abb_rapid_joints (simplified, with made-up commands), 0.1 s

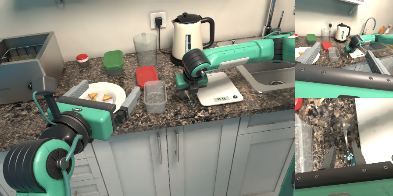R joints 57 47 -67 118 -135 105 103, 558 -265 949, 31 -29 -90, -69 -73 0, 38. L joints 29 45 -4 129 -76 56 -21, 489 166 1255, 32 -94 -7, -95 -32 -1, 110. Torso joints 681. Camera 150 424 1535, 54 -59 -60, -78 -62 -9
T_ROB_R: MoveAbsJ [57.1,46.7,-66.5,117.7,-135.4,105.2,103.1], v10, fine, tool0;
T_ROB_R: g_MoveTo 38.0;
T_ROB_L: MoveAbsJ [29.3,45.1,-4.1,129.4,-75.7,55.8,-20.9], v10, fine, tool0;
T_ROB_L: g_MoveTo 110.0;
Set_torso [680.8];

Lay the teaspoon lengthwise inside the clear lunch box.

T_ROB_R: MoveAbsJ [58.7,48.1,-69.7,117.5,-134.7,102.5,104.1], v150, fine, tool0;
T_ROB_L: MoveAbsJ [29.5,45.1,-4.1,129.3,-75.7,55.9,-20.9], v10, fine, tool0;
